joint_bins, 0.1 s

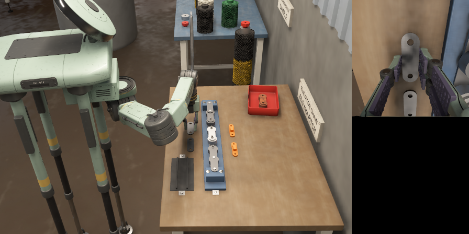R joints 71 106 -77 142 -70 86 -10, 512 17 18, 0 0 -100, 99 -15 0, 28. Torso joints 606. Base. Camera 336 -1332 1069, 7 80 -59, 99 -12 -5

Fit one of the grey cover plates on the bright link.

128 129 131 127 130 129 127 0 128 128 128 128
